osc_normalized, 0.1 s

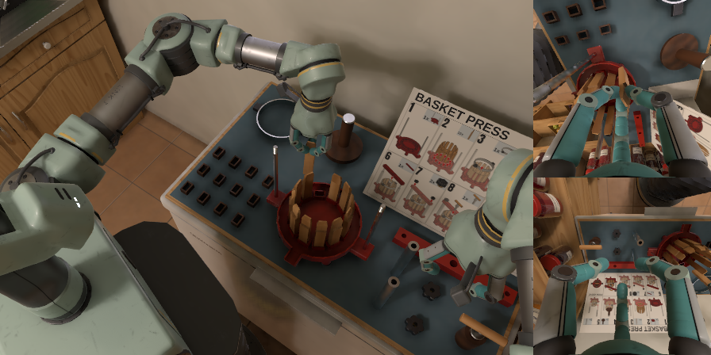R 488 -286 363, 0 0 -100, 23 97 0, 44, tips 0 -30 146, 26 15 146, -26 15 147. L 545 93 223, 0 1 -100, 82 57 0, 5, tips 0 13 148, 8 -5 148, -7 -5 147. Base. Camera 141 -289 990, 31 42 -85, 78 -63 -3

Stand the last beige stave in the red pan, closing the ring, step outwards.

[0.000, 0.000, 0.000, 0.000, 0.000, 0.000, 0.38, 0.000, 0.000, 0.000, 0.000, 0.000, 0.000, 0.000, 0.000, 0.000, -0.001, -0.021, -0.038, -0.001, 0.000, 0.021, 1.00, 0.000, 0.000, 0.000, 0.000, 0.000, 0.000, 0.000, 0.000, 0.000, 0.000, 0.000, 0.000]
